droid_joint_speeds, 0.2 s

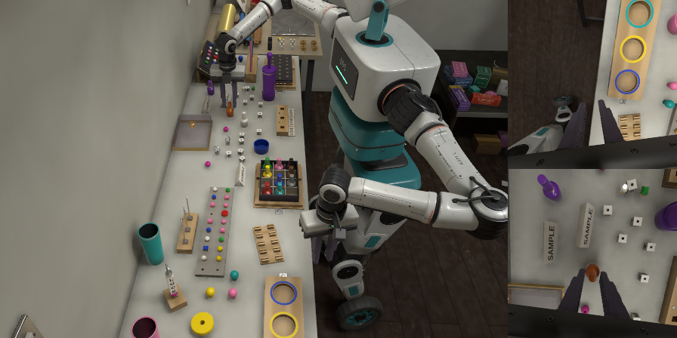R joints 103 66 -124 99 -88 68 -45, 437 -394 56, 0 0 -100, -97 25 0, 30. L joints 116 98 -120 127 -95 89 -57, 299 419 123, 0 0 -100, 100 5 0, 25. Torso joints 385. Base. Camera 578 1018 1029, -12 -72 -69, -99 17 0

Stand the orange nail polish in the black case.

[-0.01, 0.02, 0.01, -0.01, 0.03, -0.02, -0.05, 1.00, 0.00, 0.00, 0.00, 0.00, 0.00, 0.00, 0.00, 0.80, 0.000, 0.000, 0.000, 0.00]
